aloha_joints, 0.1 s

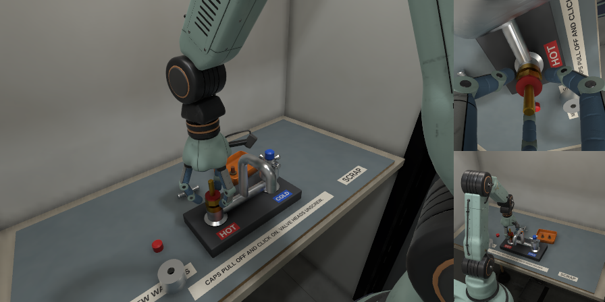R joints -11 8 126 -2 38 -115, 352 72 114, 0 0 -100, -62 79 0, 45, tips 0 -30 146, 27 15 146, -27 16 147. Torso joints 279. Base. Camera -1 254 456, 72 -47 -51, -58 -81 -8
[-0.195, 0.148, 2.195, -0.037, 0.669, -2.015, 0.32, 0.000, -0.030, 0.146, 0.027, 0.015, 0.146, -0.027, 0.016, 0.147, 0.279, 0.000, 0.000, 0.000]

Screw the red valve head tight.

[-0.195, 0.148, 2.195, -0.037, 0.669, -2.006, 0.26, 0.000, -0.024, 0.146, 0.022, 0.012, 0.146, -0.021, 0.013, 0.147, 0.279, 0.000, 0.000, 0.000]
